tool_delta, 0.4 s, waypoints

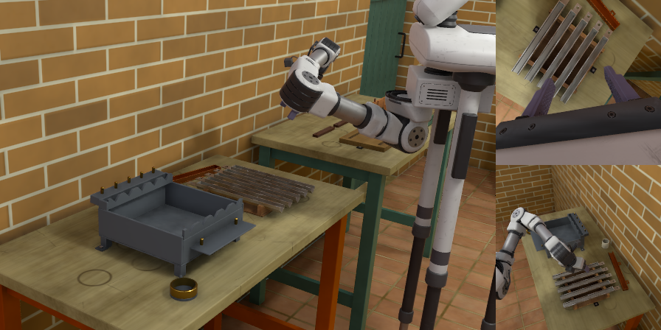R 157 498 1970, -47 88 9, -23 -22 95, 78. Base. Camera 792, 2 33 94, 100 -6 0

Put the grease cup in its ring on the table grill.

R630491588501511518500 B500500500
